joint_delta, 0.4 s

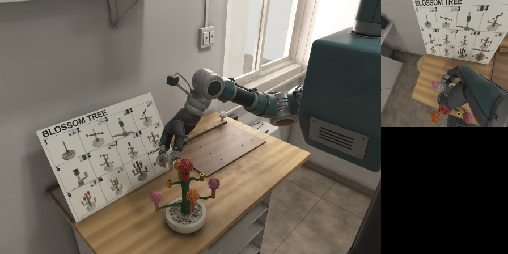R joints 42 10 -58 109 45 -86 94, 404 194 233, -43 61 -66, 85 2 -53, 29, tips 15 24 124, 24 68 125, 6 68 126, -10 40 63, -22 39 57. Torso joints 817. Camera -97 619 703, 61 -61 -50, -70 -71 1

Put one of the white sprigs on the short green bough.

R489471475502467497528485t500504499i500498500m500498500r500500500l500500500
